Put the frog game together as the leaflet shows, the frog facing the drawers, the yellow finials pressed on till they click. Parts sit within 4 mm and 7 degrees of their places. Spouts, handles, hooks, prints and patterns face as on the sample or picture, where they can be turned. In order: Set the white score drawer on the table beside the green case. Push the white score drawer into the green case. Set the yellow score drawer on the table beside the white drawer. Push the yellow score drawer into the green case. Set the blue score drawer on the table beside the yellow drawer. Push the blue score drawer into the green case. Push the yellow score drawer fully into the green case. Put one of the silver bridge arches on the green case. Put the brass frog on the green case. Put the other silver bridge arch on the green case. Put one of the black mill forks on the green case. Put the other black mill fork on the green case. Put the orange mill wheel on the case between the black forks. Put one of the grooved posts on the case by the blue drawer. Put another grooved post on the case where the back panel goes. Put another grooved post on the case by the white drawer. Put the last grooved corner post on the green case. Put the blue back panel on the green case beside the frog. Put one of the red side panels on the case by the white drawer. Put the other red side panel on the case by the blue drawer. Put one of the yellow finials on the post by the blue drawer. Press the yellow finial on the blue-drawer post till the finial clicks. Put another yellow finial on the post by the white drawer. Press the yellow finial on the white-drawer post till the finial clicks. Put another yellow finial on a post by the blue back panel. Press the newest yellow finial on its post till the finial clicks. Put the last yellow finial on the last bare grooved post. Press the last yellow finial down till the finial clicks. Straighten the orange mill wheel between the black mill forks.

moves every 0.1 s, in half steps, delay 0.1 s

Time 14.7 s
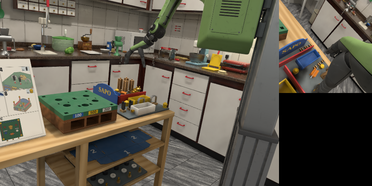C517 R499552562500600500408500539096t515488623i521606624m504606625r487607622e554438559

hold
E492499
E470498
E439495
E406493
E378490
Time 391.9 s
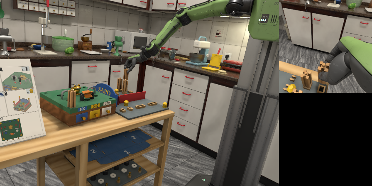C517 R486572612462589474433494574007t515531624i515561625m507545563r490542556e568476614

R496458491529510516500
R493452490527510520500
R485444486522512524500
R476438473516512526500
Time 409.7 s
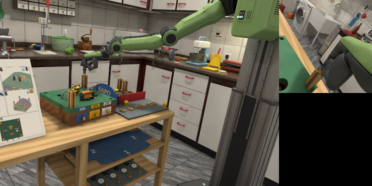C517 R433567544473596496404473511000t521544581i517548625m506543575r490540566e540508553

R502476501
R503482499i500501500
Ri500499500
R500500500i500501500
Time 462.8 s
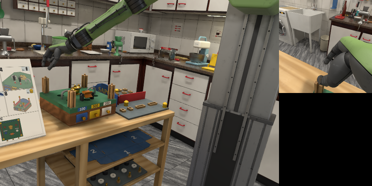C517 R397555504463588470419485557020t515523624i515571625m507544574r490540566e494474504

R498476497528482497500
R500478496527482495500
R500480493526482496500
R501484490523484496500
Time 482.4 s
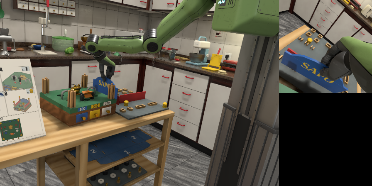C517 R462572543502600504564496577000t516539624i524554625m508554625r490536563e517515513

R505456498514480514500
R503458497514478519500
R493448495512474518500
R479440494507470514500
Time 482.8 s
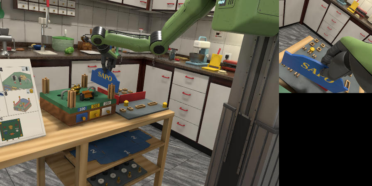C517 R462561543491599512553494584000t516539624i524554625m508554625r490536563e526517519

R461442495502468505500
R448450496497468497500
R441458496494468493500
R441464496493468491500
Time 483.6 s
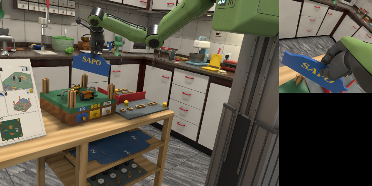C517 R442543541489599503508498600000t516539624i524554625m508554625r490536563e518510521

R448482494498466495500
R448484496498466495500
R450488495500466496500
R453492494501466496500
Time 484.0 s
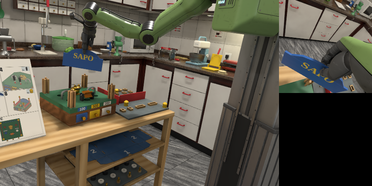C517 R431539540494600498482501598000t516539624i524554625m508554625r490536563e512506517

R453496494501466496500
R452498496503466497500
R455500495505466498500
R457504495505466498500
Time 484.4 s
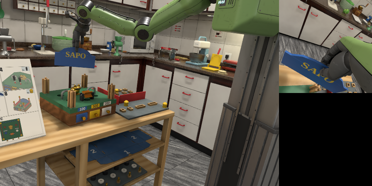C517 R421538539498600498458501591000t516539624i524554625m508554625r490536563e506503513

R461506495505470498500
R467508495504474500500
R472510495506478500500
R477510497506482502500
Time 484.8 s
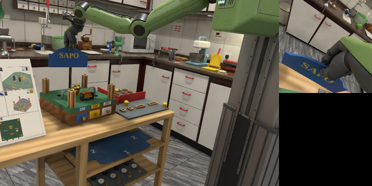C517 R412539538500600501438499579000t516539624i524554625m508554625r490536563e502499510

R488508497504490501500
R496502499
R500498500500500500500
R500498500
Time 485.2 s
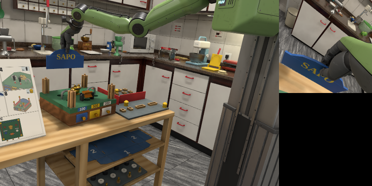C517 R409541538499600503431497573000t516539624i524554625m508554625r490536563e501499509

hold
B499500501
B490500509
B476500522
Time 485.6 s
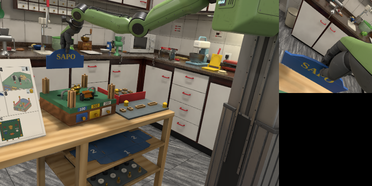C517 R409541538499600503431497573000t516539624i524554625m508554625r490536563e500499509

R505496498 B463499534
B460499537
B468499529
B485500515
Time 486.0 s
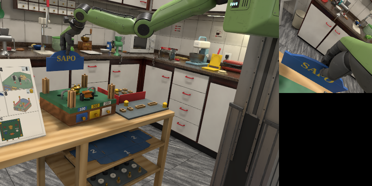C517 R414541526499600503425497567000t516539624i524554625m508554625r490536563e508499505

R488508501
hold
hold
hold
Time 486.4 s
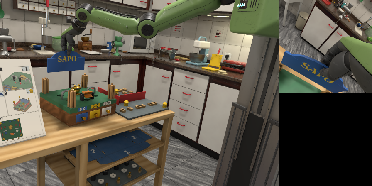C517 R415542522499600503424497565000t516539624i524554625m508554625r490536563e510499504

hold
hold
hold
hold
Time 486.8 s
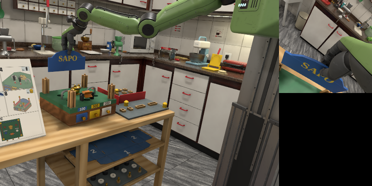C517 R416541523498600503424497565000t516539624i524554625m508554625r490536563e510499504

hold
R503510499498500499500
R498526499498498499500
R496530498
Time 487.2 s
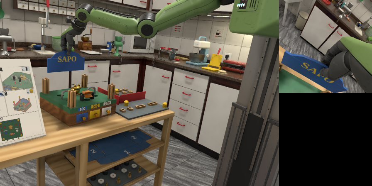C517 R415542523499600503424497565000t516539624i524554625m508554625r490536563e509498503

R498526499
R500514500
hold
hold
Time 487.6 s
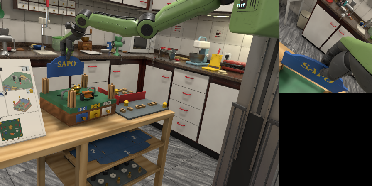C517 R415548523499600502423498564000t516539624i524554625m508554625r490536563e509499502

hold
R499504502500500500500
R499506502
R500504500
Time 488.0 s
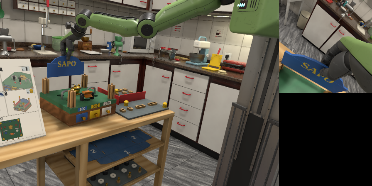C517 R415548523499600502423498564000t516539624i524554625m508554625r490536563e509499502

hold
hold
R501500498
R501502498
R502504501
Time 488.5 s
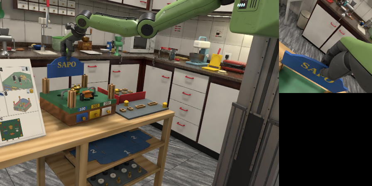C517 R415548523499600502423498564000t516539624i524554625m508554625r490536563e509499502

R502504501
R500504500
R501504498
hold
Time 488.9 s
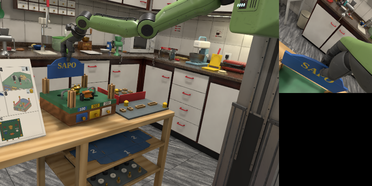C517 R415549523499600502423498564000t516539624i524554625m508554625r490536563e509499502

R500500500500502500500
hold
hold
R501500498500500500500
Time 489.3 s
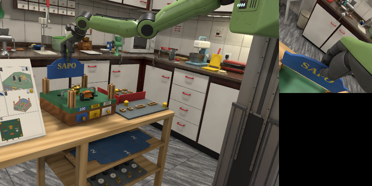C517 R415550523499600501423498564000t516539624i524554625m508554625r490536563e509499502

R501510498e500510500
R501526498e500526500
R500540500e500538500
R500550500e500542500
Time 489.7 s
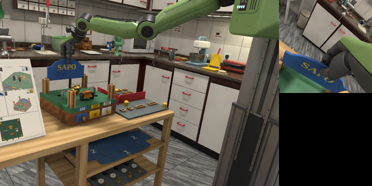C517 R415553523499600501423498564000t516539624i524554625m508554625r490536563e509501502

R498550499e499542497
R498544499e500542500
R501534498e499544502
R501522498e501536503
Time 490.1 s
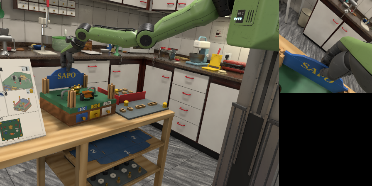C517 R415563523499600501423498564000t516539624i524554625m508554625r490536563e509511502

R500508500
hold
hold
hold
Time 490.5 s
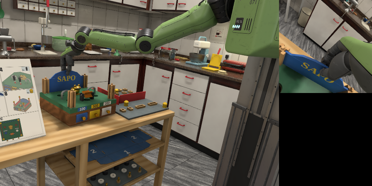C517 R415566523499600501423498564000t516539624i524554625m508554625r490536563e509515502

hold
Rt501514495i498493497m499493497r500499501
Rt500502500i500499500m500499500r500500501
Rt500499500i500501500m500501500r500500499
Rt500498500i500503500m500503500r500501499
Rt500497499i500504499m500504499
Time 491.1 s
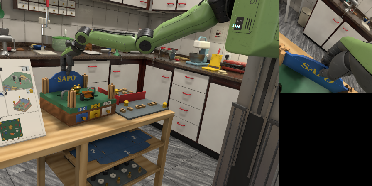C517 R415566523499600501423498564003t516537625i524555625m508555626r490535564e509515502

Rt500494500i500506500m500507500r500501501
Rm499506500r500502502
Rr500503502
R500496500m499501500
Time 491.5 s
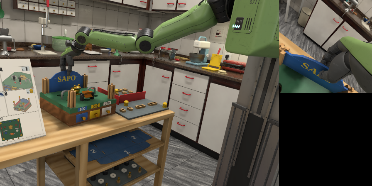C517 R415566523499600501423498564014t516532624i524561625m508562625r490537564e509515502

R500480500i500501500m499500500r500502501
R500460500502502501500
R500442500503504499500
R506434501501506498500t499500500
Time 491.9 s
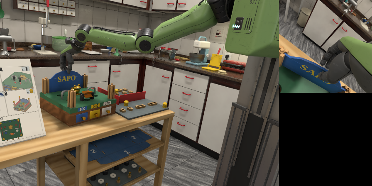C517 R415562523499600502424498565017t516531625i524563625m506563625r490540566e509515503

R518452505497516501500
R530482507495528502500
R538504509492534502500
R539512512494534503500
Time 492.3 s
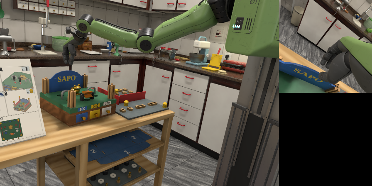C517 R419553524498600500432499573017t515531625i524563625m506563625r490540566e510515506

R542516511494534503500
R542514511495534504500
R542514511495534504500
R543516512497536505500
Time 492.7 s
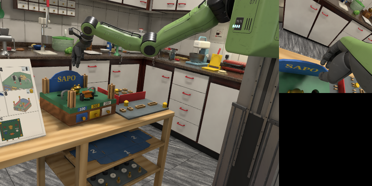C517 R427555526495600496453501588017t515531625i524563625m506563625r490540566e515520510

R546516511499536506500
R546516511499534506500
R546514511501534507500
R546514511501534510500
